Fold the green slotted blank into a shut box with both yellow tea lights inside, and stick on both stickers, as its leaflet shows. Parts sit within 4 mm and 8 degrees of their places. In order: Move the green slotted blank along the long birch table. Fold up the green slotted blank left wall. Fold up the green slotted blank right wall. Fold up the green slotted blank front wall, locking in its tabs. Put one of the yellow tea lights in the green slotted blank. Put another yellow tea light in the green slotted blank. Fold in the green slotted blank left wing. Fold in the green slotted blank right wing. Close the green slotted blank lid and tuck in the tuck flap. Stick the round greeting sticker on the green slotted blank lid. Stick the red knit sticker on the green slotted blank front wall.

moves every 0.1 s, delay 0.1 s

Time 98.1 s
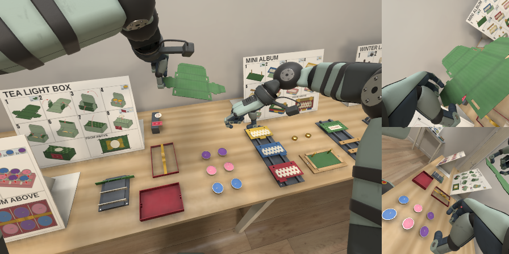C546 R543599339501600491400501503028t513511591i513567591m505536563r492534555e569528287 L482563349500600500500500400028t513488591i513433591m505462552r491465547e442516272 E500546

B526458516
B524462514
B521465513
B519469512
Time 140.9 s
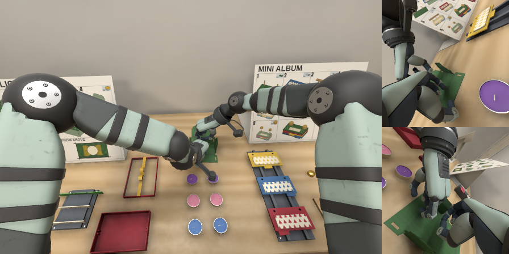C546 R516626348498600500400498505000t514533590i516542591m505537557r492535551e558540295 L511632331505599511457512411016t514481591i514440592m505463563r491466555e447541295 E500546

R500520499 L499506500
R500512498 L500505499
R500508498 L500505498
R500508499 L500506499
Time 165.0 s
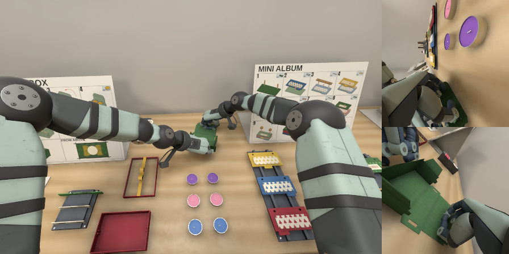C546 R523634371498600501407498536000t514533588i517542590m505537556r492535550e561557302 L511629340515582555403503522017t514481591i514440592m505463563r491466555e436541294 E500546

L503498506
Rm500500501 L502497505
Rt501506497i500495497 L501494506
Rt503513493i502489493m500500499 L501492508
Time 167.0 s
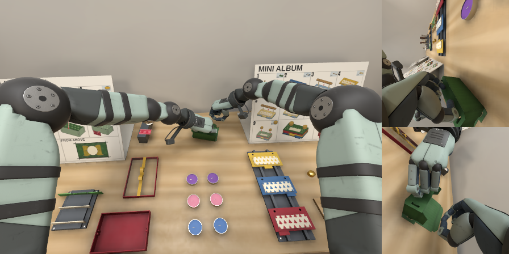C546 R533618370498600501410498543000t513534590i516541591m505538552r492536547e567544296 L515621356515582555402503522016t514480590i514440591m505463563r491466555e441542296 E500546

R515491486500496501500t503513493i502489492m500501498r500501498 L502502508
R515492486500495501500t503507495i502494495 L502502509t501501502
R516492486500496501500t502502498i501498498 L501503509
R515492487501496501500t502500499i501500499m500499501r500500501 L501503508
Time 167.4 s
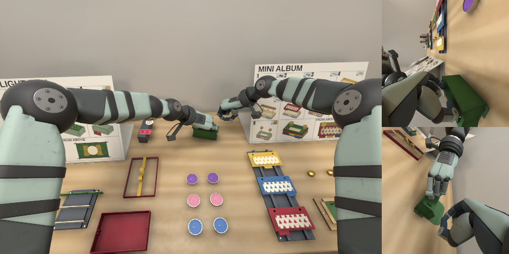C546 R539614364497600501408497538000t513534590i516541591m505539551r492537545e572540293 L516620360515582556402503522016t513480590i514440592m505463563r491466555e443544297 E500546

R515492486501496500500m500498503r500499503 L501504507
R515492486500496500500m500498504r500499504 L501505507t502502502
R515491487500496501500m500499504r500499503 L500505504
R515492487500496501500m500500503r500499502
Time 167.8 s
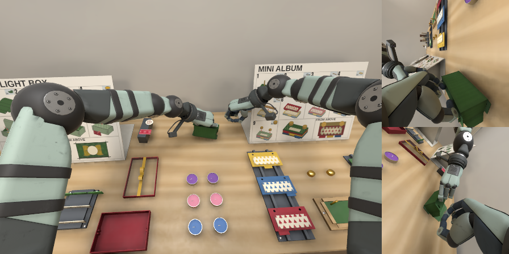C546 R546611359496600502406496533000t514533590i517542591m505537554r492536549e576536289 L516620363515582556402503522016t513480590i514440592m505463563r491466555e445546298 E500546

R515492487500496501500m500500502 L499501499t503502503
R514492487500496500500r500499501 L498495497500499500500
R509494491m500500501 L493480495499498500500e491490494
R500497496499499500500r500500501 L486467491498496499500t501501500
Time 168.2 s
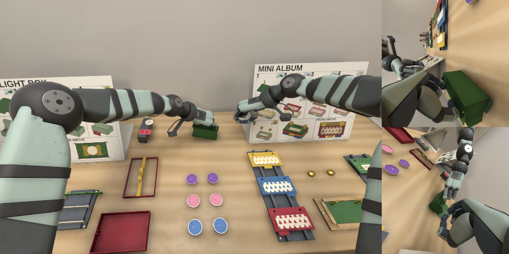C546 R551608354495600502404495528000t514533590i517542591m505537556r492535550e579534285 L515617362513582555402502520018t516482592i514440592m505463563r491466555e443543296 E500546

R486499500498499500500 L468468483497491499500t499499498
R474499503496498500500 L452478475495487499500t498499498
R467500504495497500500 L443484471493484499500
R466500504495497499500 L443486471493483499500
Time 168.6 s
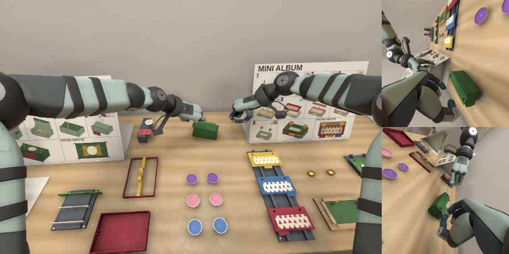C546 R543608355495600497403496525000t514533590i517542591m505537557r492535551e576536289 L498606353506586551400505503017t514481591i514440592m505463563r491466555e428532285 E500546

R468500504495498499500 L444486471493483499500
R468500504495498500500 L444487471493484500500
R468500504495498500500 L443486471493484500500e461492460
R469500504496498500500 L444487472493484499500
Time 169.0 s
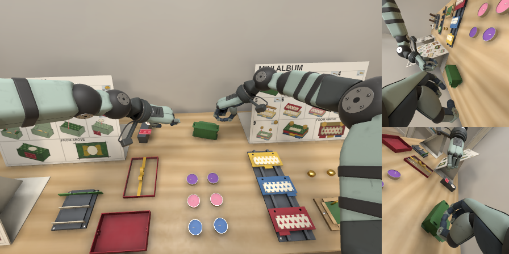C546 R530608357496599489403499522000t514533590i517542591m505537557r492535551e570541294 L474601341495590543402505479017t514481591i514440592m505463563r491466555e412526269 E500546

R471500504496498500500 L448487473493485499500
R474500503496498500500 L455489476493487500500
R483500502 L469492484496491500500
R491500501499499501500 L483495491498494500500
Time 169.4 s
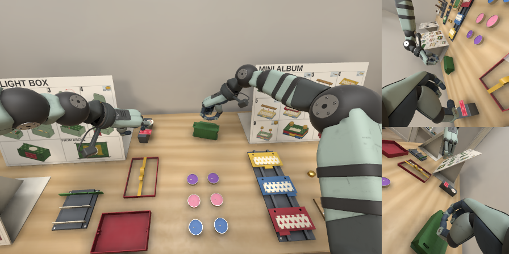C546 R519608359497599484402500520000t514533590i517542591m505537557r492535551e565547298 L456597332490594534408505461017t514481591i514440592m505463563r491466555e401526253 E500546

L494498496
R500500499 L499499498499499501500
Rt501502499i500498499
hold
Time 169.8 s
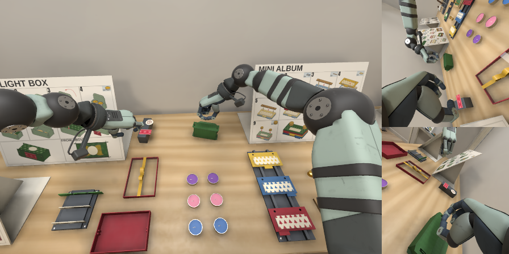C546 R518609359496599483402500519000t514533590i517542591m505537557r492535551e564548298 L454597331489594532409503458017t514481591i514440592m505463563r491466555e400526251 E500546

hold
hold
L501498499
hold
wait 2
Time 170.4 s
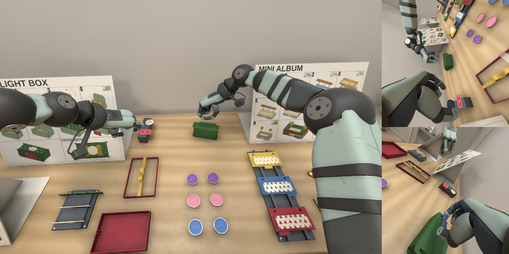C546 R518609359496599483402500519000t514533589i517542591m505537557r492535551e564548298 L454597331489594532409503459017t514481591i514440592m505463563r491466555e400526251 E500546

Rt500500501i500501501m500500501
Rt500489510i498516508m499501511r500499505
Rt498465515i498544510m498519533r499503523
Rt499445505i500556503m498554538r497533545
Rt498448493i502549493m499567525r496568536
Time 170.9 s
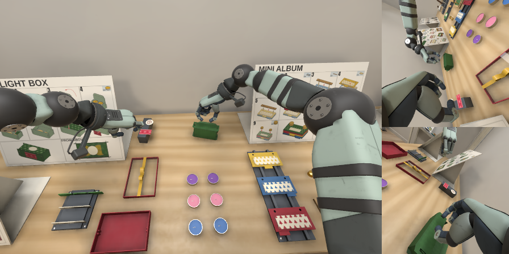C546 R518609359496599483402500519048t513505604i515579602m504551588r491536574e564548298 L454597331489594532409503459017t514481591i514440592m505463563r491466555e400526251 E500546

Rt499465486r498573515
Rt500483488i501513492r501550494
Ri501507495m500512495
Rm500508496r501507496
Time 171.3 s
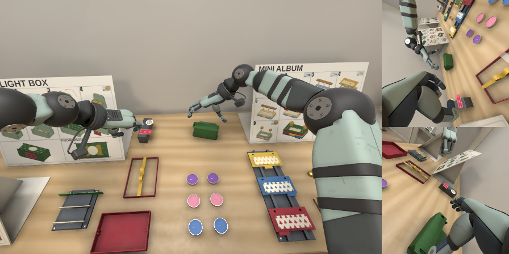C546 R518609359496599483402500519081t513469590i517608591m504605594r490607590e564548298 L454597331489594532409503459017t514481591i514440592m505463563r491466555e400526251 E500546

Lt500500501i500499501
Lt501505507i499493508
Rr500501499 Lt500515513i498482513
Lt499524512i499477511
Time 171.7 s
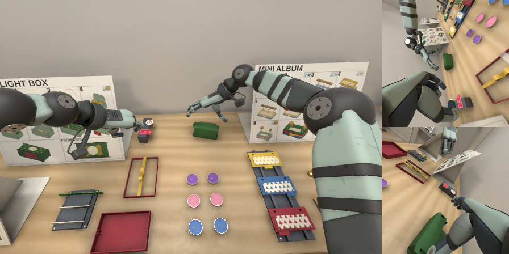C546 R518609359496599483402500519081t513469589i518610590m503611591r490611588e564548298 L454597331489594532409503459025t514486597i513432600m505463563r491466555e400526251 E500546

Lt499524506i500481504
Li501490500
Lt499507499i500494499
Lt499503499i500497499
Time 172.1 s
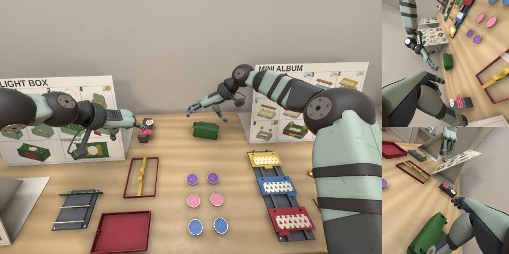C546 R518609359496599483402500519081t513469589i518610590m503611591r490611588e564548298 L454597331489594532409503459058t513509603i513412604m505463563r491466555e400526251 E500546

hold
hold
Lt500501500
hold
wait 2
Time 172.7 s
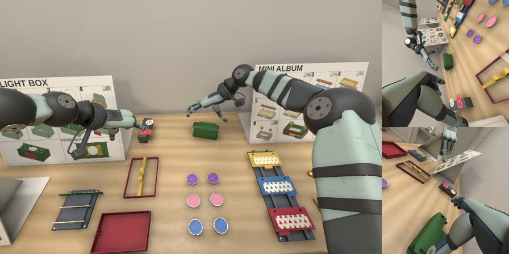C546 R518609359496599483402500519081t513469589i518610590m503611591r490611588e564548298 L454597331489594532409503459059t513511603i513415605m505463563r491466555e400526251 E500546

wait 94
R501511501492501501500t500502502i500499502m500498502r500498502 Lt500494501i500502500
R502523502485501503500t500505504i500495504m500495504r500495504 Lt500490501i500505500
R504526502487502503500m500495504r500495504 Lt500488501i500508500
R503519501493501502500i500494504m500495504r500495504 Lt500493500i500508499
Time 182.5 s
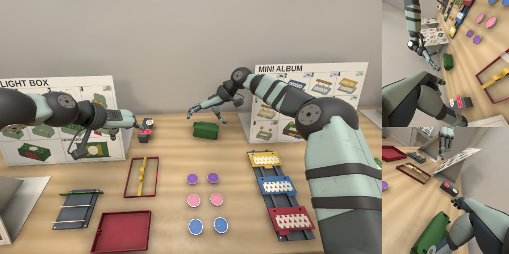C546 R519615360494595470402500520081t513471591i518607592m503608593r490608590e565562303 L454597331489594532409503459049t513504604i513420607m505463563r491466555e400526252 E500546

R501513499t500502502 Lt500494500
R500511497499500500500 Lt500494501i500498500
R500506498t500502502 L500499499t500483499i500509500m500500498r500500498
Rt500500499m500498501 Lt500498500i500501500m500500499r501500500
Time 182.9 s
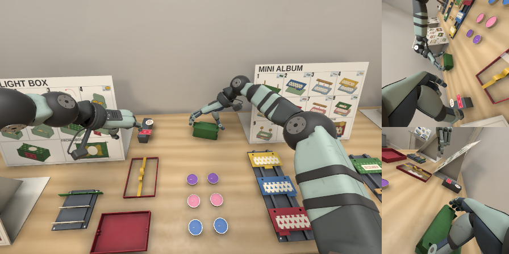C546 R519621360493594466402500521081t513474594i518603595m504604596r490605593e564566304 L454596331489594532409503459039t513496605i513424606m505463563r491466555e400526251 E500546

Rt500506503i500496502m500496501 Li500501499m499500500r500500501
R501499498t500501500i500500501m499500500 Lm500500501r500500501
Rt500502501i500499500m500499500r500496503
Rt500498499i500500501m500499502r500497502
